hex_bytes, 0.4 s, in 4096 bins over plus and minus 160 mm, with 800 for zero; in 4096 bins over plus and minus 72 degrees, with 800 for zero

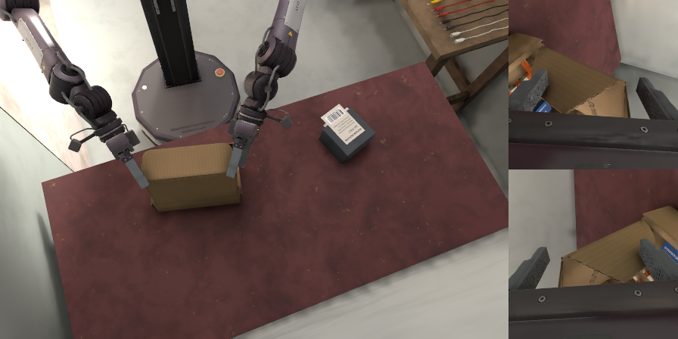R -247 951 325, 47 56 -68, -32 83 46, 110. L -11 951 357, -26 56 -79, -19 -83 -53, 109. Base. Camera 1975, 3 94 35, 100 -3 0

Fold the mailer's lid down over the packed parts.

71C96B8327BF77079429E72969C83B84576D86827E800800800
